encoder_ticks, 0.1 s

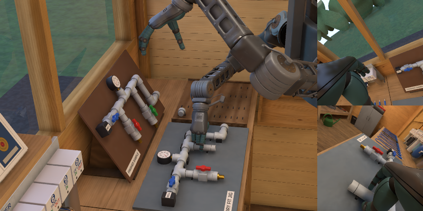R joints 26 45 -53 116 59 -58 -19, 408 -84 37, 0 0 -100, 33 94 0, 18, tips 16 24 124, 15 70 125, 6 44 68, -10 40 61. L joints 111 34 -69 88 -104 101 -129, 565 143 553, 0 0 -100, -100 0 0, 96, tips 15 12 123, 21 -106 124, 4 -106 125, -13 -107 122. Torso joints 629. Base. Camera 686 1536 1107, -6 -88 -47, -99 10 -5
2349,2564,1447,3367,2723,1388,1830,18,16,24,124,15,70,125,6,44,68,-10,40,61,3313,2437,1257,3053,870,3195,576,96,15,12,123,21,-106,124,4,-106,125,-13,-107,122,629,0,0,2048

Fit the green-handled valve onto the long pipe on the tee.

2351,2565,1449,3370,2724,1385,1832,19,15,23,125,15,70,125,6,43,73,-10,40,64,3313,2437,1257,3053,870,3195,576,96,15,12,123,21,-106,124,4,-106,125,-13,-107,122,629,0,0,2048
